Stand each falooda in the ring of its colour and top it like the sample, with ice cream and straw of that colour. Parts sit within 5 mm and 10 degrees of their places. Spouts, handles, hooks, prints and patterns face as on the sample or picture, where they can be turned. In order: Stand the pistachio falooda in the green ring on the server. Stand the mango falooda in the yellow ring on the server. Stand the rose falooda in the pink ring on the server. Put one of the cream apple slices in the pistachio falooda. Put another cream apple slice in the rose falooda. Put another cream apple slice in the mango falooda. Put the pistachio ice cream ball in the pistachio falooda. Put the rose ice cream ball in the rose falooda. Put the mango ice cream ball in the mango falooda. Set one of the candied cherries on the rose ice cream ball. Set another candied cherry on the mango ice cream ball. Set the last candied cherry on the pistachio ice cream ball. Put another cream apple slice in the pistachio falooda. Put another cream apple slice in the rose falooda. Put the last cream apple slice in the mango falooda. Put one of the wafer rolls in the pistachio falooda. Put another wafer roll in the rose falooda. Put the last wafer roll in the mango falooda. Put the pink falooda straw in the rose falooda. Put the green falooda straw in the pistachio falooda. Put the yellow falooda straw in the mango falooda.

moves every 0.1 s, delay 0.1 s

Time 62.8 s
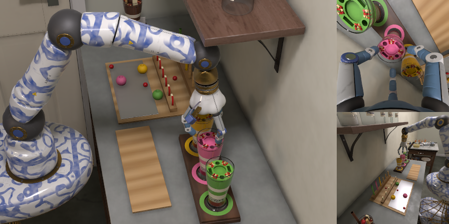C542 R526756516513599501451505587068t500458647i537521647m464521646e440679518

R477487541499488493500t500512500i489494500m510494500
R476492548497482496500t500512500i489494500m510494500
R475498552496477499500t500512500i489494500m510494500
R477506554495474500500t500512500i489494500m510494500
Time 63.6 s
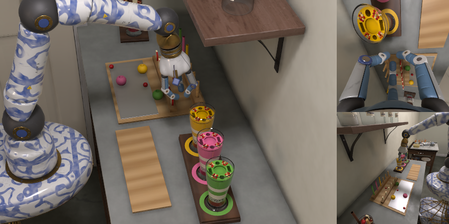C542 R509758559520598503410517540018t500484647i515509647m485509647e424672526

R492522553496473501500t500507497i492495496m508496496
R491524552496474502500t500501499i498498499m502499499
R489527551496475502500t500504499i495497498m505497498
R487529548497479503500t500505498i492496497m507496497
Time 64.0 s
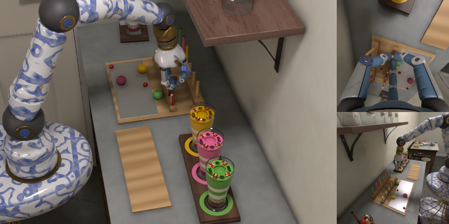C542 R505769582516599503401516500007t500488645i510506645m490506645e433676533

R487529544497483504500t500506497i491495495m508495496
R489525535498490506500t500496502i504503503m496502503
R492519525499496508500
R496513513499499507500
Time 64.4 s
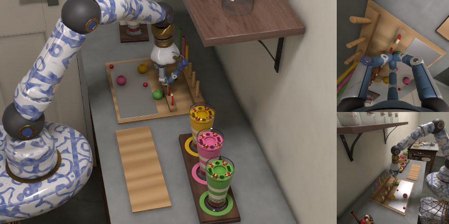C542 R499781600507600501403507478003t500489645i508504645m492504645e444684542

R500510505499499505500
R501506501
Ri501500500
R500500499501501500500
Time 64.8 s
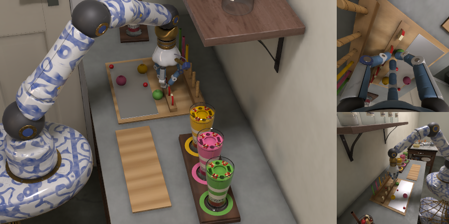C542 R499785602501600499403501477011t500486647i511507647m488506647e450689546

hold
hold
hold
Rt500491500i498499500m502500500
hold
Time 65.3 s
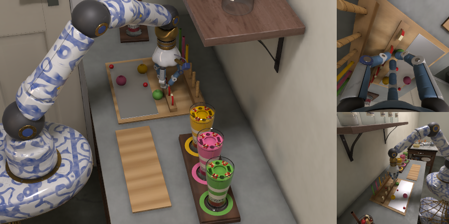C542 R499785602501600500402501478011t500486647i512507647m488506647e450688545

hold
hold
hold
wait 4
R501505500500499500500
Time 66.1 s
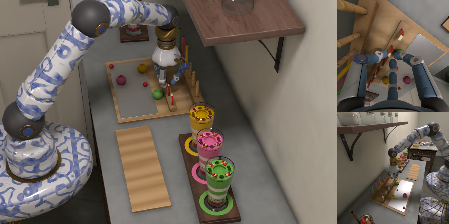C542 R499785602501600500402501478015t500477647i510506647m490506647e450688545

R503510501
R503511501
R501509500
R500505500
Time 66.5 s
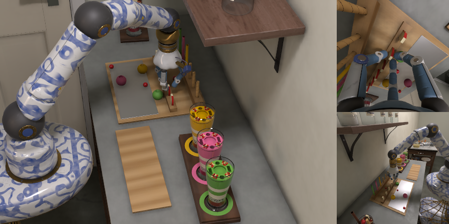C542 R500788602501600500403501477015t500477647i510506647m490506647e452690546

hold
hold
hold
Rt500503500i498499500m501499500
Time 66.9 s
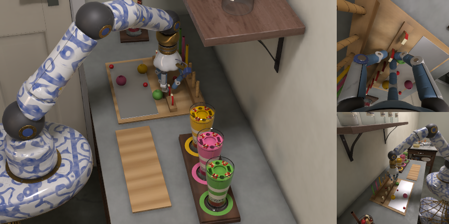C542 R500790602501600500403501477015t500477647i510506647m490506647e452690546

hold
Rt500503500
Rt500503500m501499500
Rt500503500
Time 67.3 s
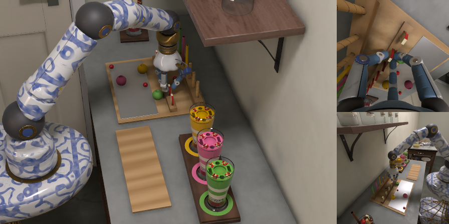C542 R500790602501600500403501477011t500480647i509505647m491506647e452690546

Rt500503500
Rt500503500
Rt500504500
Rt500504500
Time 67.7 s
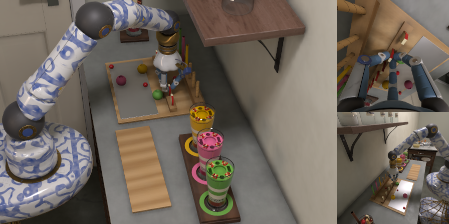C542 R500790602501600500403501477008t500484647i508505647m492505647e452690546

hold
Rt500504500
Rt500504499i501499499
R500498499t500504499i501498499m500498500
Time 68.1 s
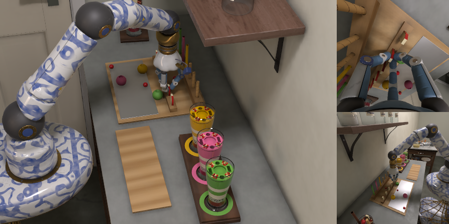C542 R500790602501600500403501477007t500486647i508506647m492506647e452690546

R500491499
R500483499i501496500m500496499
R498477495i500496500
R495474488501503499500
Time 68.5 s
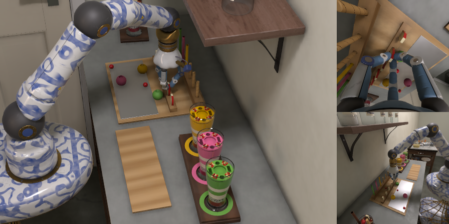C542 R500786602501600500403501477007t500487648i509506647m491506647e451689545

R492467476502509499500
R491462465502516500500
R494465458501524500500
R497471456501530501500
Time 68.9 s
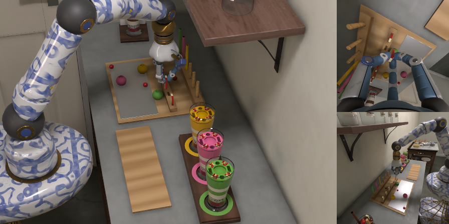C542 R497772592503600503401503490006t500486648i509505647m491505647e440680537

R500478458501532502500
R502484461500532503500
R504488462500533503500
R505490461501533502500
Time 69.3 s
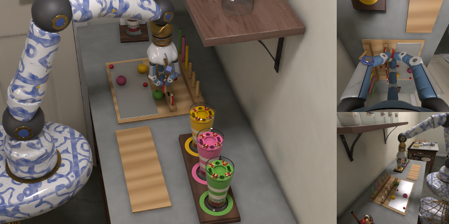C542 R496761574502600503407501536006t500486648i509505647m491505647e429674530

R505491461501532502500
R506492462501532503500
R507494462501532503500
R507494461501532503500
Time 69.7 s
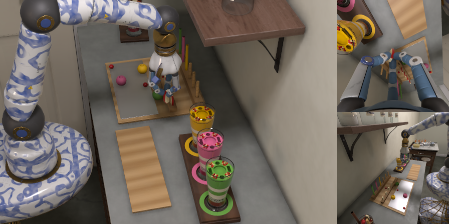C542 R498757557501600505436497577006t500486648i509505647m491505647e424672526

R507494461501531503500
R507494461502531503500
R507495460502532503500
R507494460502532503500
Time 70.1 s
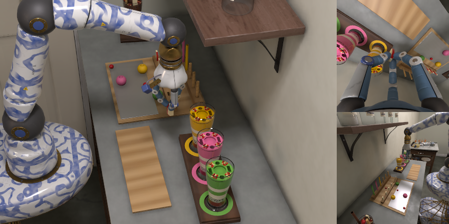C542 R501755539500600508479492597006t500486648i509505647m491505647e423672523

R506494461502532503500
R505493462502532503500
R505491461502532503500
R506490462502532503500
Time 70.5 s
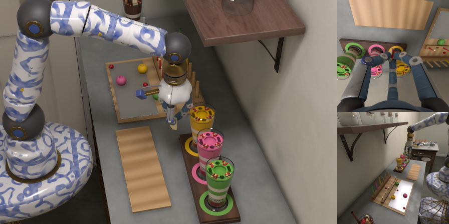C542 R503753524500599512523489597006t500486648i509505647m491505647e424672520

R509490463502532503500
R514490465501532503500
R521491468500531503500
R529493472500531503500
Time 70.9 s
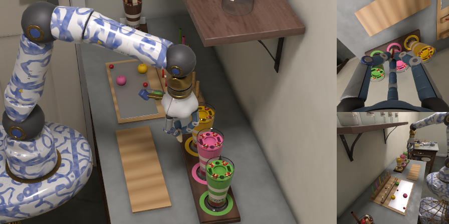C542 R508748506503599514571488570006t500486648i509505647m491505647e428673516

R539496472500531503500
R547498472499529503500
R548500474497522503500
R544501478497514502500
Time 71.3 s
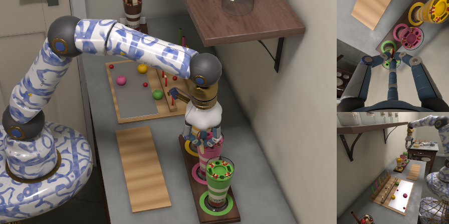C542 R524745493504599513595492531006t500486648i509505647m491505647e444681512

R532504486497507500500
R519506493497502500500
R509510499497500501500
R504515501496500502500
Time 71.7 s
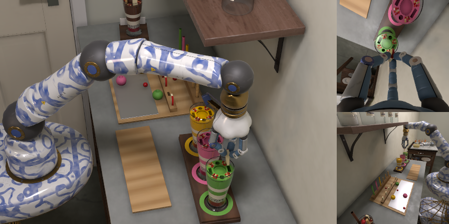C542 R538747486502600508598496517006t500486648i509505647m491505647e460694508

R501512502496500501500
R500506501
R500502500
hold
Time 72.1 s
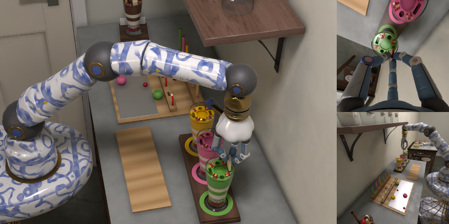C542 R539751486501600503598499517006t500486648i509505647m491505647e461695509

hold
hold
hold
R501500502500500502500
R501501503501499502500
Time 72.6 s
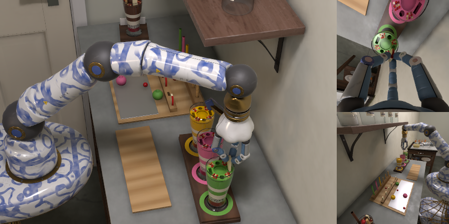C542 R539752486501600503598499517006t500486648i509505647m491505647e461695509

R501503503501499502500
R500503501
R501504500
R500504500
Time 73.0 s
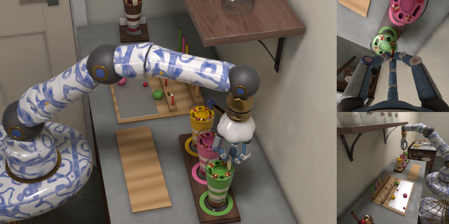C542 R539753487498600504598501518006t500486648i509505647m491505647e463697509

R500503500
hold
hold
hold
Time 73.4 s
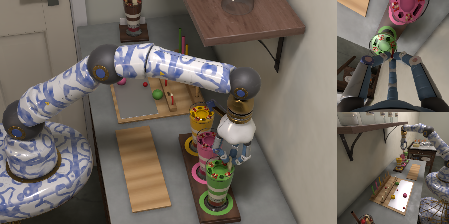C542 R539754487498600504598501518006t500486648i509505647m491505647e463697509

hold
R500503500499500500500
R500505500498500501500
R501505501497500502500
R501505501497500502500
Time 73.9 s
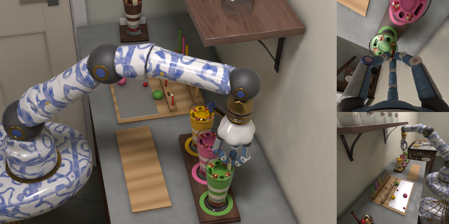C542 R539755487497600503598502518006t500486648i509505647m491505647e463697510

hold
R500501500
hold
hold
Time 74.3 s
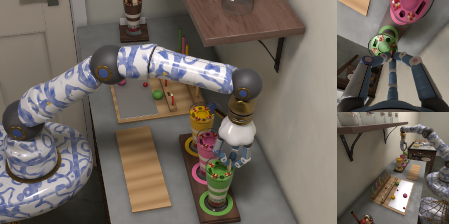C542 R539757488495600500598504518006t500486648i509505647m491505647e464698511

Rt500497500i499500500m501500500
Ri499500500m501500500
Ri500500499m500499500
Rt500497500i501500500m499500500
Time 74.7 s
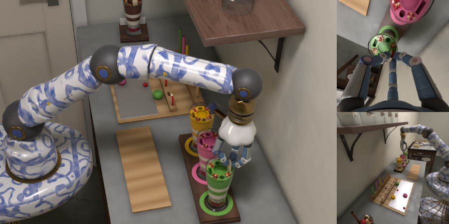C542 R540757488496600500598504518008t500484648i509505647m492505647e464698511

Ri501500500
Rt500497500
Rt500497499
Ri501501500
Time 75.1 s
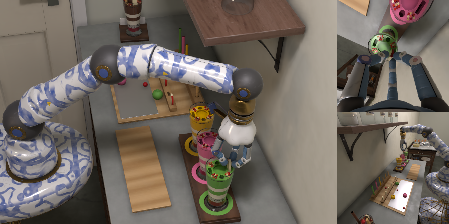C542 R540757488496600500598504518010t500481648i509505647m491505647e464698511

Rt500497500m499501500
Rt500498500
hold
Rt500499499
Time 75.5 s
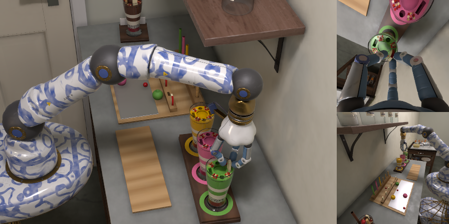C542 R540757488496600500598504518014t500478647i510506647m490505647e464698511

R500498500
R500492500
R499487500502500499500
R496486503507500496500
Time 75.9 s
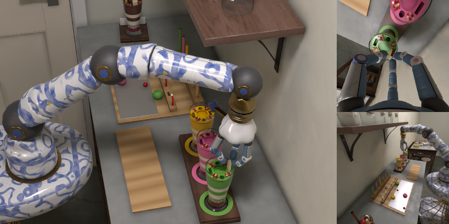C542 R540755488496600500598504518015t500477646i510506647m490506647e464698510

R491487508512500493500
R481490518512500492500
R472494530511500493500
R465498540507500495500
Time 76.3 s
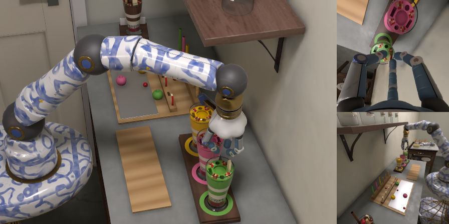C542 R534750494506599516598491518015t500477646i510506647m490506647e456690509

R462503545504500498500
R461506549501500500500
R463508550499499501500
R466509552498499501500
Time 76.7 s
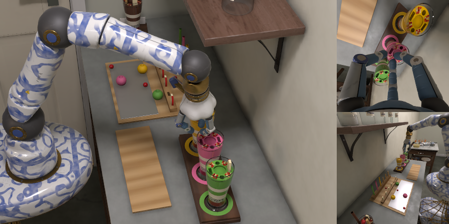C542 R518752514510597520598486517015t500477646i510506647m490506647e436676517

R470510553498499501500
R475512554497499502500
R479515555497500502500
R486520556497500502500
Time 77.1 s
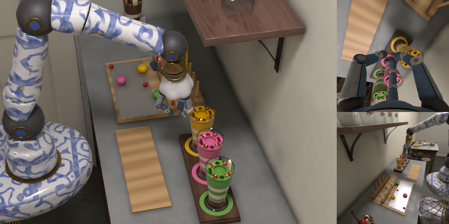C542 R506757538509598516597488519015t500477646i510506647m490506647e423672523

R492524556
R497525556498499501500
R499524555
R499522557
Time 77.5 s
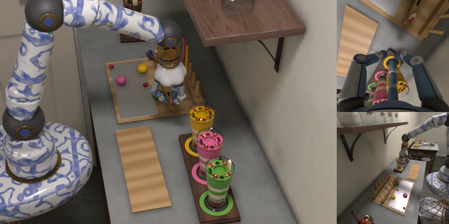C542 R503767563507599512598491520015t500477646i510506647m490506647e426673529

R498519558500500499500
R497516559499499499500e515512529
R496515559499499500500
R496515559498500501500
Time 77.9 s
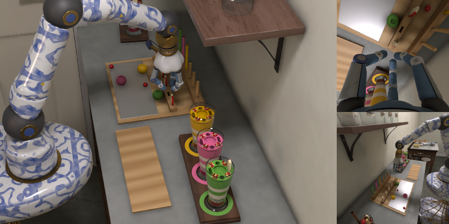C542 R502775589507599511597491521015t500477646i510506647m490506647e435678539

R496514556497500501500
R497513548496500502500
R497511537494500503500
R499509521495500503500
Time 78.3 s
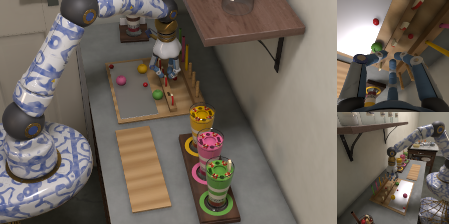C542 R500781611504600504598495521015t500477646i510506647m490506647e442687555

R499508508497500503500
R500505501
R500503500499500500500
hold
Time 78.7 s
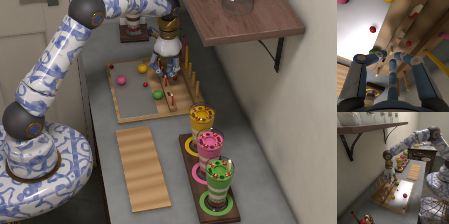C542 R500784615501600500598499521015t500477646i510506647m490506647e445693561

hold
hold
hold
R499505499501498500500
R499510499501497500500
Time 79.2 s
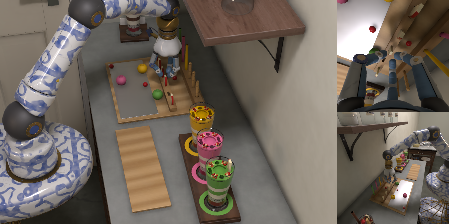C542 R500785615501600499598499521015t500477646i510506647m490506647e445693561

R499510499
R499509500
R499505500
hold
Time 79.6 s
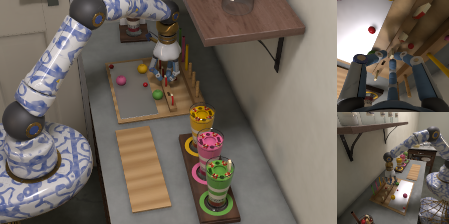C542 R499789615501600500597499524015t500477646i510506647m490506647e446694562

hold
Rt500502501i498499500m502499500
Rt500503500
Rt500503500
Rt500503500
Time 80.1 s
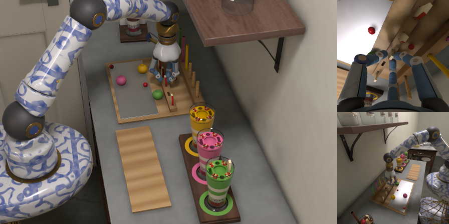C542 R499789615501600500597499524013t500478647i510505647m490505647e446694562

Rt500503500
Rt500503500
Rt500503500
Rt500504500
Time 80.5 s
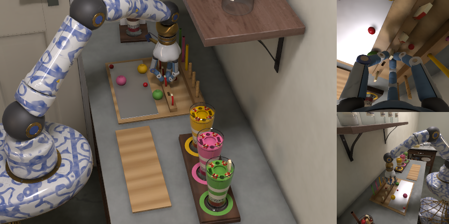C542 R499789615501600500597499524009t500482647i508505647m492505647e446694562

Rt500504500
Rt500504500
Rt500504499
Rt500505499i501499500m499500500
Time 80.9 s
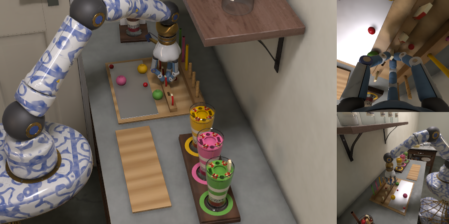C542 R499789615501600500597499524007t500485647i508505647m492505647e446694562

R500499500i502499500m498499500
R500491500t500505499i503499500m497499500
R500483499i503498500m497498500
R500482494500500498500i502497499m498497499
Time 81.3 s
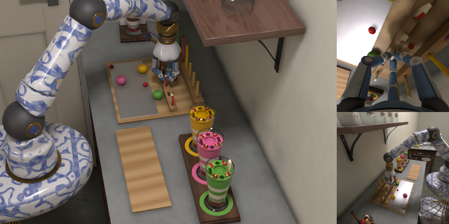C542 R499788615501600500597499524007t500487647i509506647m491506647e446693561

R502484487500502497500i500496499m501496499
R503481474500508499500i496499499m503500499
R505476463501516500500i496501500m504502500
R506476460501523502500i496502500m504502500
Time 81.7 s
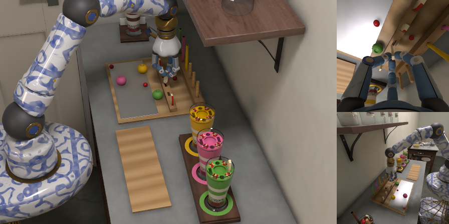C542 R500780609504600500598496519007t500489647i512505647m489504647e442688556

R505479462501529503500t500503499i495501499m504502500
R505482467501532504500t500503499i494499498m504500499
R503484469501532505500t500503499i496497498m504498498
R503486470502531504500
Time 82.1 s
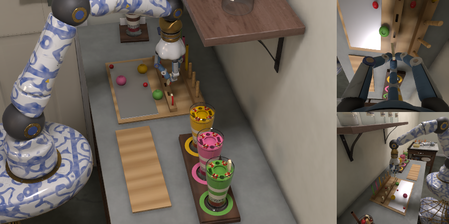C542 R502770592501600502597500477006t500491647i509508648m491507648e437682548

R503487471502531504500
R503487471502532504500
R503488470503532503500
R501488469503532503500
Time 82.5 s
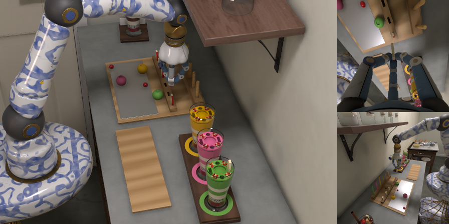C542 R503764579497600507575507435005t500491647i509507648m491506647e434678542

R501488469503531503500
R502489470504531502500
R501488470504531501500
R502486471504531501500
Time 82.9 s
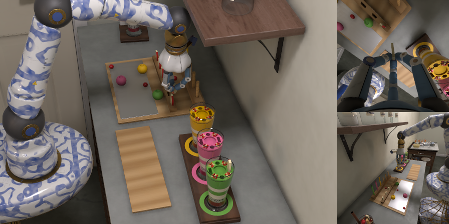C542 R504759566498599515536514408005t500491647i509507648m491506647e429675535

R504484473504532501500
R507482474504532501500
R509481476504531501500
R511482477504531500500
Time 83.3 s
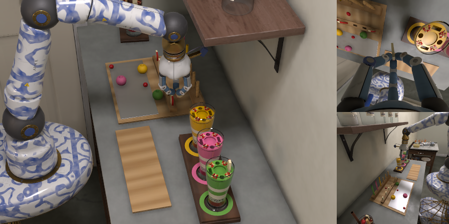C542 R506752554506598521488521403005t500491647i509507648m491506647e423672530

R513484476503532500500
R514486475503532499500
R515490474503532498500
R515493473503532498500
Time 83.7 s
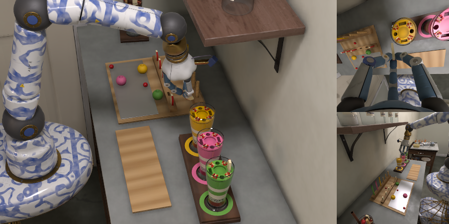C542 R511745543517596521445527421005t500491647i509507648m491506647e420671527

R516496473503532498500
R519498469502532498500
R521501465501530497500
R524504462501525498500
